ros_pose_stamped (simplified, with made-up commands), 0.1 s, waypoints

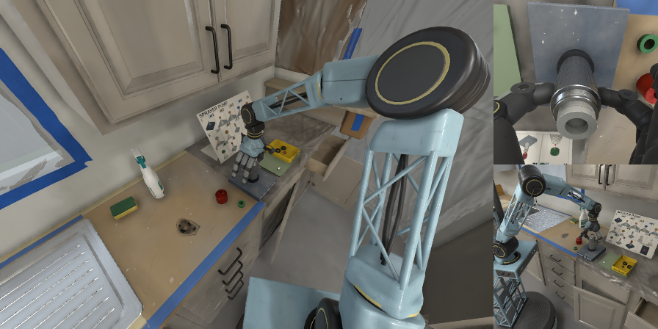R 627 289 1039, 0 1 -100, -87 50 1, 45, tips 0 -35 162, 30 100 174, 0 33 161, -30 101 174. Base. Head 10 44. Camera 21 217 1640, 71 12 -70, 17 -99 0
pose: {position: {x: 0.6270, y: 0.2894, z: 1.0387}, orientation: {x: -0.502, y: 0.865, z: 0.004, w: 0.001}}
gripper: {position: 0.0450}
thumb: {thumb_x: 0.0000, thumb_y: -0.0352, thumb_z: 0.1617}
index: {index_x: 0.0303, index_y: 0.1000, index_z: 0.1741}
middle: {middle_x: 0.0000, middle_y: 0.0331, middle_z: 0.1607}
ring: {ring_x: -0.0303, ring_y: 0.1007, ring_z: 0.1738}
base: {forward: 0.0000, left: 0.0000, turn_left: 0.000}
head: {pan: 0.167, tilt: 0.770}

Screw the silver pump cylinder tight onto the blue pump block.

pose: {position: {x: 0.6274, y: 0.2894, z: 1.0390}, orientation: {x: -0.303, y: 0.953, z: 0.004, w: 0.002}}
gripper: {position: 0.0308}
thumb: {thumb_x: 0.0000, thumb_y: -0.0116, thumb_z: 0.1510}
index: {index_x: 0.0303, index_y: 0.0971, index_z: 0.1751}
middle: {middle_x: 0.0000, middle_y: -0.0030, middle_z: 0.1393}
ring: {ring_x: -0.0303, ring_y: 0.0978, ring_z: 0.1748}
base: {forward: -0.0006, left: 0.0000, turn_left: 0.000}
